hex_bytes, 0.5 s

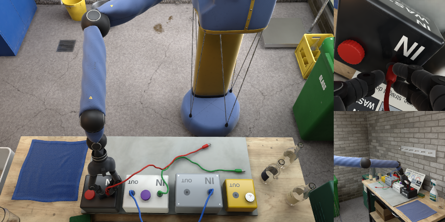R -288 1132 312, 0 89 -46, 91 19 37, 12, tips 0 -19 176, 15 14 178, -15 17 178. Base. Camera 1283, -2 85 53, 100 2 0

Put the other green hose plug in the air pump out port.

88D84D709800800800CF98007E78018008157FD80080F7FE800800800
